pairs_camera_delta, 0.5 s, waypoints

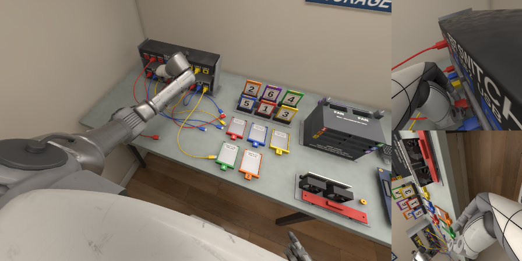R 275 306 453, -43 -87 23, 22 14 96, 9, tips 16 33 135, 16 68 135, 7 47 80, -11 44 71. L -151 -283 906, 9 25 96, 93 34 -17, 5, tips 16 -36 133, 17 -65 135, 7 -48 68, -11 -47 60. Base. Head 22 55. Camera 636, 0 -57 -82

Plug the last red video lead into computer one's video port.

R: position x=+0 y=+0 z=+0 grip=-1 thumb thumb_x=+0 thumb_y=+0 thumb_z=-1 index index_x=+0 index_y=+0 index_z=+0 middle middle_x=+0 middle_y=+0 middle_z=+0 ring ring_x=+0 ring_y=+0 ring_z=+0 | L: position x=+2 y=-1 z=+1 rotation rx=+0.1 ry=+0.2 rz=+0.1 grip=-5 thumb thumb_x=+4 thumb_y=-34 thumb_z=-16 index index_x=+7 index_y=+35 index_z=-19 middle middle_x=+0 middle_y=+0 middle_z=-1 ring ring_x=+0 ring_y=+0 ring_z=+0 | base forward=+0 left=+0 turn_left=+0.0
